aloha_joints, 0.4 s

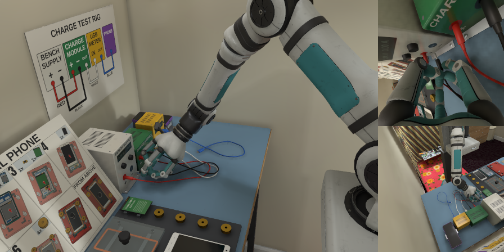R joints 33 45 102 75 48 83, 669 -169 40, 55 48 -68, -81 12 -57, 0, tips 0 -1 128, 14 -3 148, 9 9 132, -9 6 132, -18 -6 147. Torso joints 647. Base. Camera 272 520 647, 30 -81 -50, -94 -33 -4
[0.577, 0.781, 1.777, 1.313, 0.832, 1.448, 0.00, 0.000, -0.001, 0.128, 0.014, -0.003, 0.148, 0.009, 0.009, 0.132, -0.009, 0.006, 0.132, -0.018, -0.006, 0.147, 0.647, 0.000, 0.000, 0.000]

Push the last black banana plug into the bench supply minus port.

[0.573, 0.782, 1.769, 1.314, 0.826, 1.468, 0.00, 0.000, 0.002, 0.126, 0.012, -0.003, 0.147, 0.004, 0.004, 0.127, -0.001, 0.001, 0.127, -0.018, -0.006, 0.147, 0.647, 0.000, 0.000, 0.000]
